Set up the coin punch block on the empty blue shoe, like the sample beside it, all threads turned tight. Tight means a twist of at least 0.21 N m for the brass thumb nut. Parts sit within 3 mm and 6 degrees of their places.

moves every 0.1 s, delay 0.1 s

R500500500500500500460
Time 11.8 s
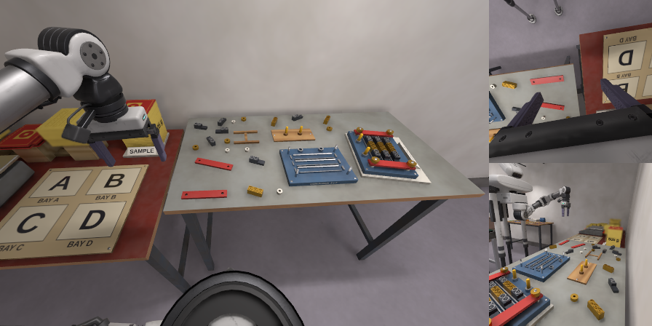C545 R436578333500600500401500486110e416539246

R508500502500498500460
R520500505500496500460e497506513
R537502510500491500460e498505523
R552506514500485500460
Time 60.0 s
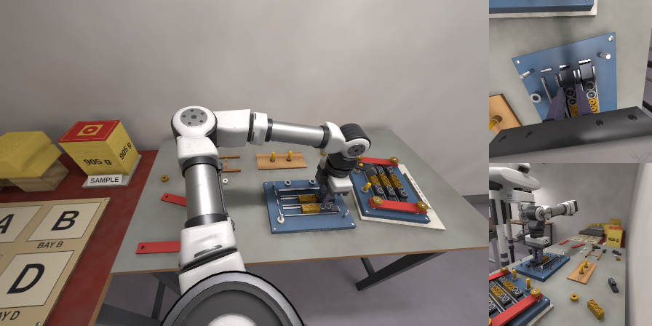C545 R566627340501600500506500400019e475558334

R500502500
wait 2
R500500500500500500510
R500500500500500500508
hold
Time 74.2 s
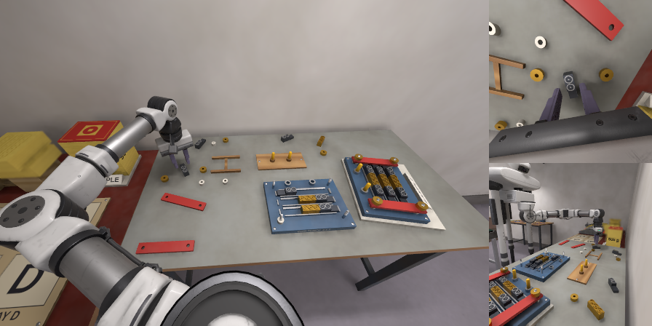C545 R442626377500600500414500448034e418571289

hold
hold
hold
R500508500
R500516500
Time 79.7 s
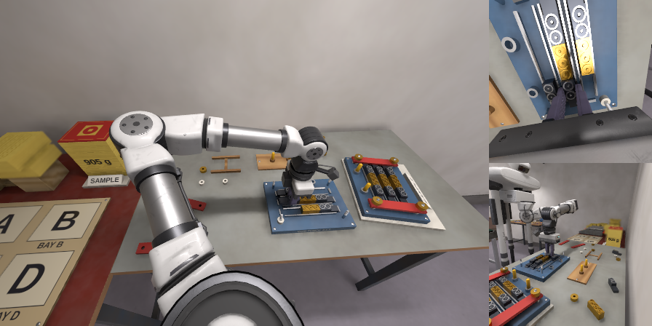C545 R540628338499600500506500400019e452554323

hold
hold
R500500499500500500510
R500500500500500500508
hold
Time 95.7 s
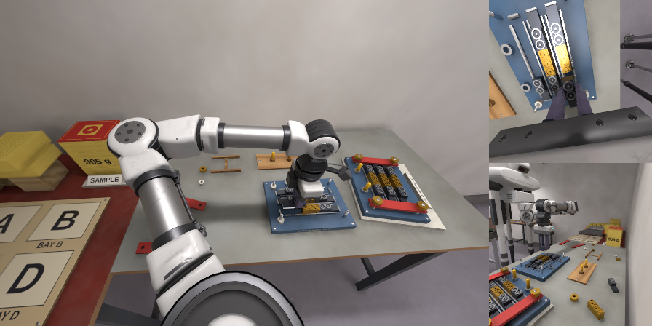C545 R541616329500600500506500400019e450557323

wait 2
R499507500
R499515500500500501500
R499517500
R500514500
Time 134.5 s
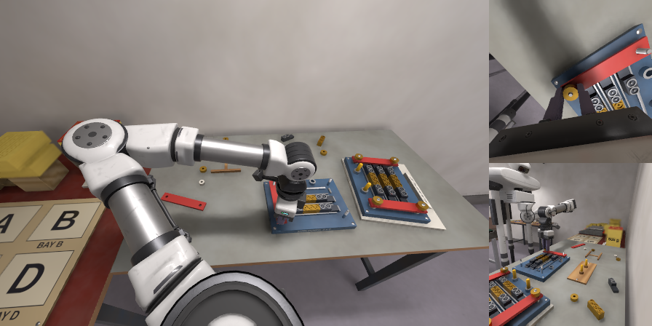C545 R529625322500600500528500596026e440552313

R500500501500549500500
R500500500500562500500
R500500500500563500500
R500500500500563500500e499516503
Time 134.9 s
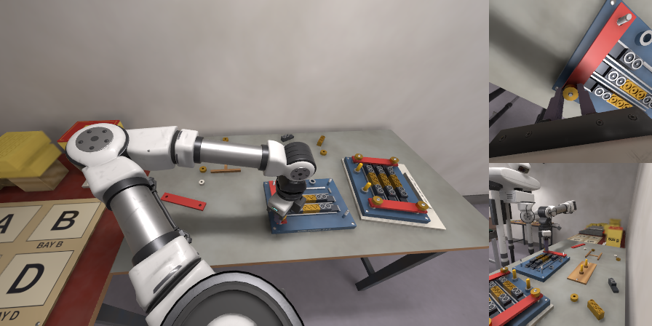C545 R529625322500600500573500568026e439555314

R500500500500563500500
R500500500500563500500
R500500500500563501500
R499499500500563501500e499513502
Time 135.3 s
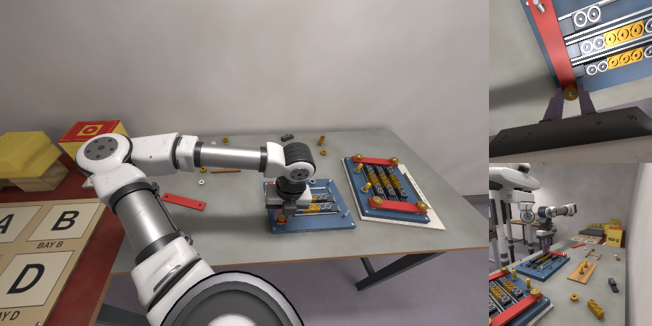C545 R529625322500600500599500487026e438561315

R499499500500563501500
R499499500500563501500
R499499500500563501500
R499499501500563501500
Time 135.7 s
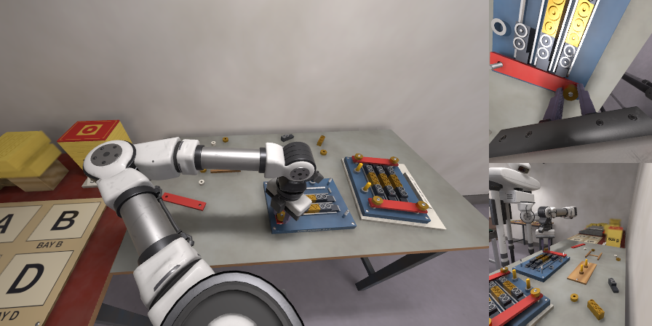C545 R530625321500600500553500415026e438566315

R498499501501563501500
R498499501501563501500
R499499501501563501500e501511502
R500499501500563501500
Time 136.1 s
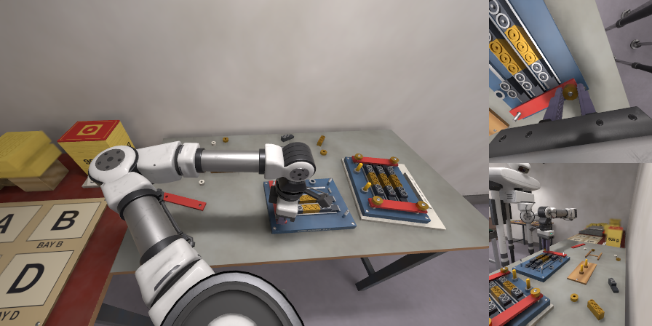C545 R529625321500600500468500405025e438570316

R500499501500563501500
R499499501500563501500
R499499501500563501500
R499499501501563501500
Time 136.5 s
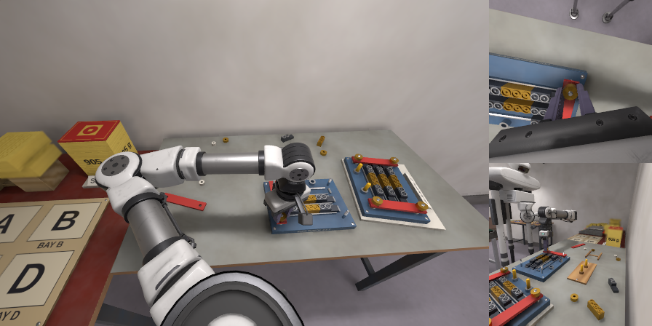C545 R529625321500600500407500464025e438574316

R499499501501563501500
R499499501501563501500e501508501
R499499501501563501500
R499499501501563501500
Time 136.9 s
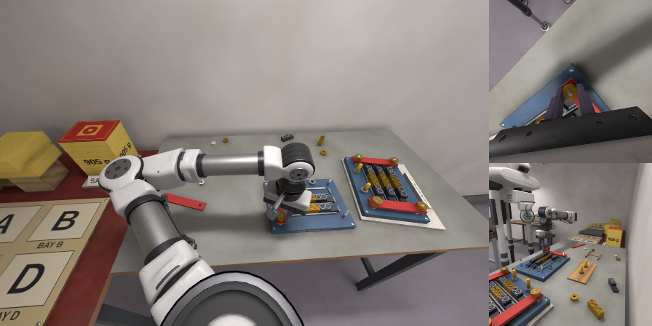C545 R530626321500600500419501558025e439579317

R499499501501559501510
R499499501501539501509
hold
R499499502501503501500
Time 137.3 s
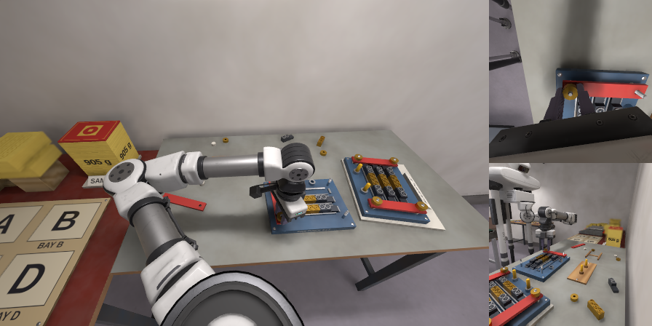C545 R530626321500600499473501596025e439580317

hold
R500500500
R500500499500496500500
R500500499500477500500e499500500
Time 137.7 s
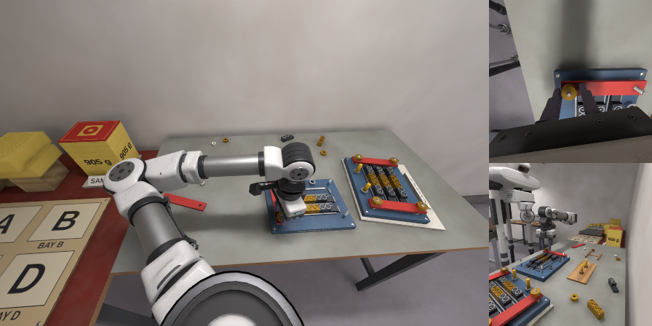C545 R529625322500600500473500596034e439579317

R500500500500456499500
R500500500500444499500
R500500500500442500500
R500500500500442500500e500494501
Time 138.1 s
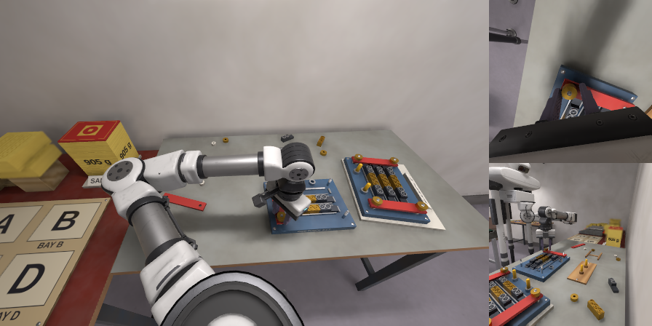C545 R529625322500600500423500564034e439577317

R500500500500442500500
R500500500500441499500
R500500500500441499500e500494499
R500500500500441499500
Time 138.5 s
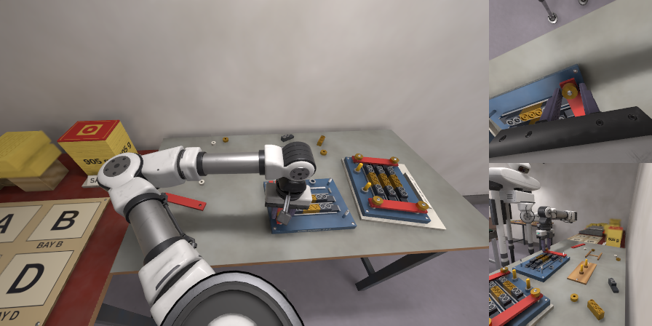C545 R529625322500600500400500498034e439574317

R500500500500442500500
R500500500500442500500
R500500500500442499500e498494498
R500500500500441499500
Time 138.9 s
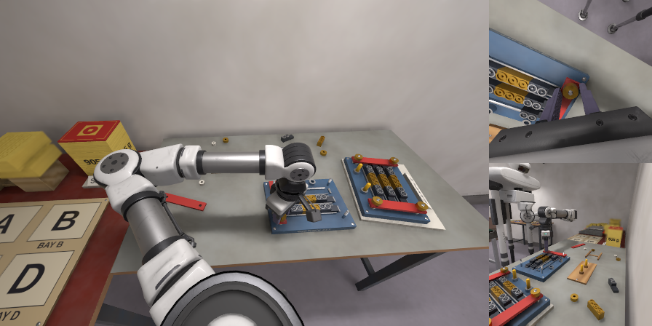C545 R529625322499600501441500420034e438571316

R500500500500441499500
R500499500500442500500e500493500
R500500499500442500500
R500501500500442499500
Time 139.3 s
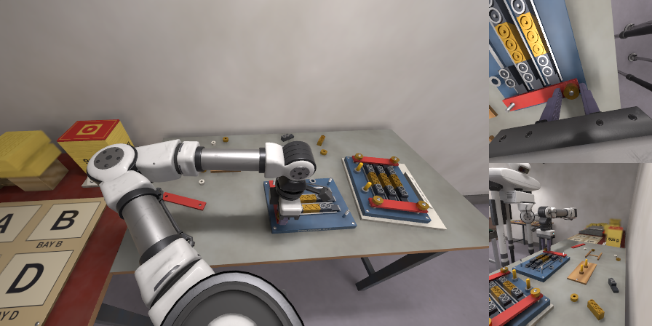C545 R529625322500600500518500402034e439568316

R500501500500441499500
R500500500500441499500
R500500500500441500500
R500500500500442500500
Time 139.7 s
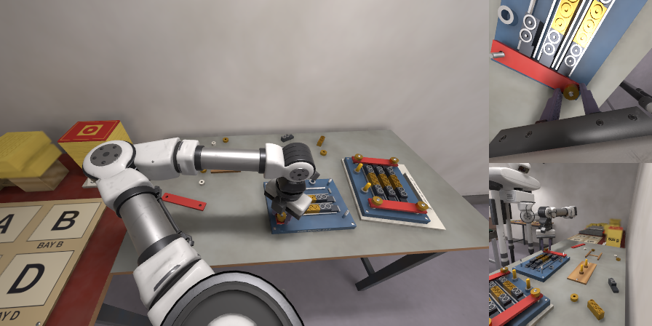C545 R529625322500600500579500438034e438565315

R500500500500442500500e501491499
R500500500500442499500
R500500500500445499485
R500500500500464500500
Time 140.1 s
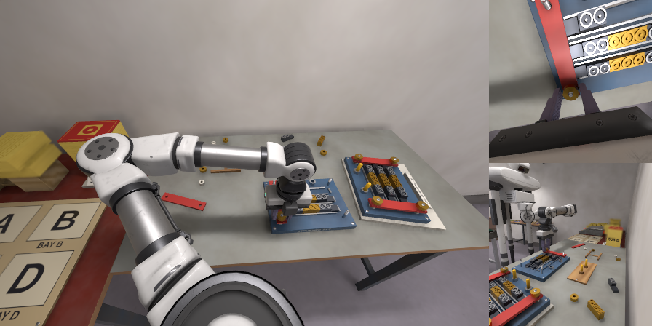C545 R529625322500600500597500524034e438559314

R500500500500485500500
hold
hold
hold
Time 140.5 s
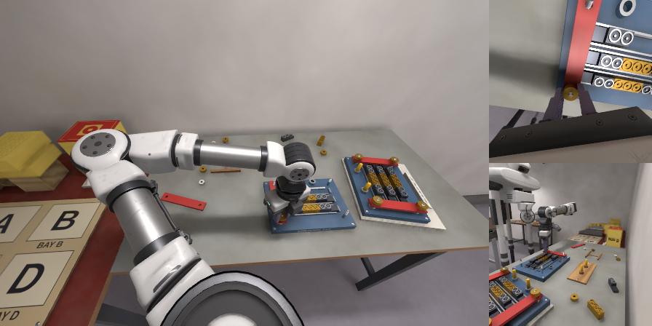C545 R529625322500600500589500545026e439558314

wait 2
R500499500500525500490
R500500500500549501500
R500499500500562501500e500515504
R500500500500563500500
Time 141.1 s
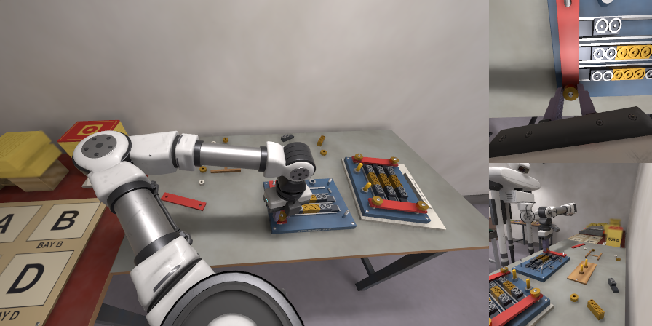C545 R529625322500600500599500515026e439560314

R499500500500563500500
R499499500500563501500
R499499500500563501500
R499499500500563501500
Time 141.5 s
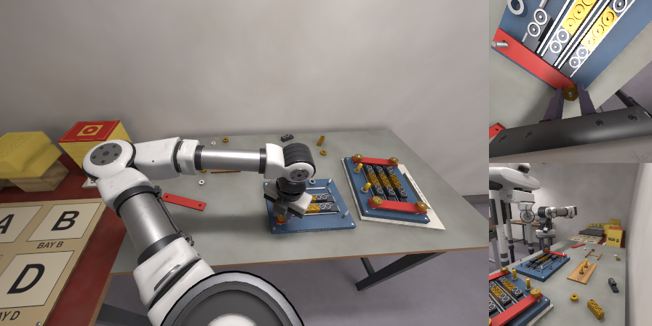C545 R530626322500600500574500433026e438565315

R498499500500563501500e499511501
R498499501500563501500
R499499502501564501500
R499499501501563500500
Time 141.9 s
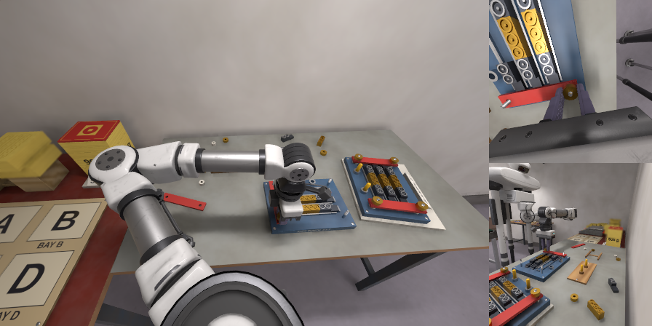C545 R529625321500600500496500400025e438570316

R499499501501557501500
R499499501501551501500e500507501
R499499501501548501500
R499499501500548500500
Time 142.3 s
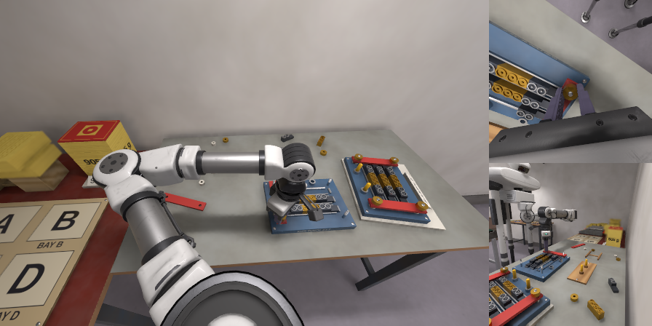C545 R529625321500600500420500440025e438573316

R499499501500548500500
R500499501501546501500
R500499500501531501490
R500500499500514500490
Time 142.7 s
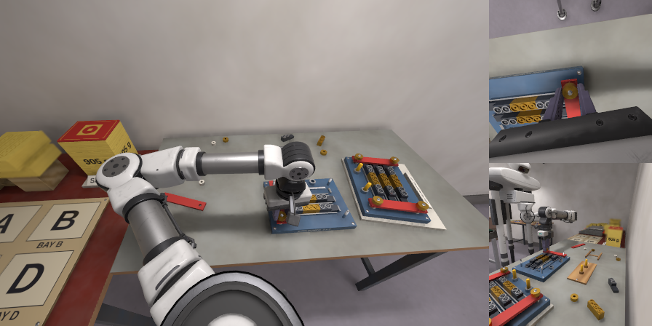C545 R529625322500600500400500492027e439575316

hold
R499500500
hold
hold
hold
